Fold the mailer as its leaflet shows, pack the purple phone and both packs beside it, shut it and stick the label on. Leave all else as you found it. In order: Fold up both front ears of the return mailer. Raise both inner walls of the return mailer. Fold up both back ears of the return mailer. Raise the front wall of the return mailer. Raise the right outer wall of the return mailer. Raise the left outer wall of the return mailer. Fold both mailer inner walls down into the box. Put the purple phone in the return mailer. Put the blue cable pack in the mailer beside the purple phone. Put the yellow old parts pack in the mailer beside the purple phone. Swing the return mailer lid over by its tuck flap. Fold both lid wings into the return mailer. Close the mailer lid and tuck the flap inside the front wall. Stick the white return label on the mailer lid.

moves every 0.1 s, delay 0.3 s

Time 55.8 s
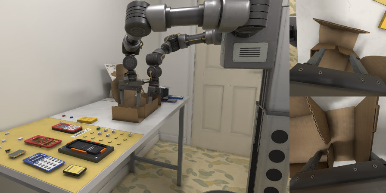C511 R515577544493600496527506596110e550476589 L484562490498600501407498538079e497466436

R491486499490514513500
R491482500484514508500
R493480499481510505500
R495479498480505504500
R495479496481501504500
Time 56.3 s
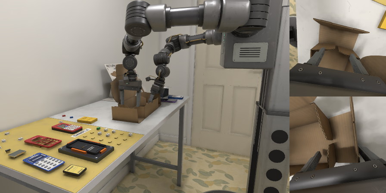C511 R513573544468595498534513593110e554477596 L484562490498600501407498538079e497466436

R495482493487498502500
R495485490492497500500e505491506
R493489487496496497500e493488495
R493492485498495495500e489491491
R493495483498490498500e492497493
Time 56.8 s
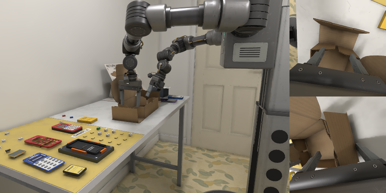C511 R512563543460588475540541582110e567478611 L484562490498600500407498538079e497466436

R493496482498485501500
R491496485496488502500
R489495487494494500482
R489498492495498498500
R490502496497499497465
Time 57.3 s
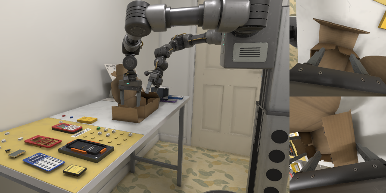C511 R510559536467588466530544585110e564474608 L484562490498600501407498538079e497466436

R493505503
R495506506500500499477
R496509507505501499500
R496508504509501497500
R496506502
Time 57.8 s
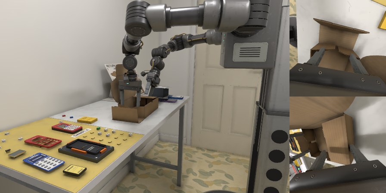C511 R507558534472587459526548584073e563475607 L484562490498600501407498537080e497466436

R498504502504500499500
hold
hold
R498502500
hold
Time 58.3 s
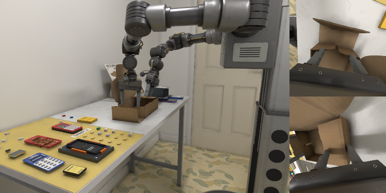C511 R507560536474591467529539587057e559473603 L484562490499600501407498537079e497466436

R498502499500501499497
R498505499506501497500
R498509500512502494500
R497511500517502493500
R497512501519503493495
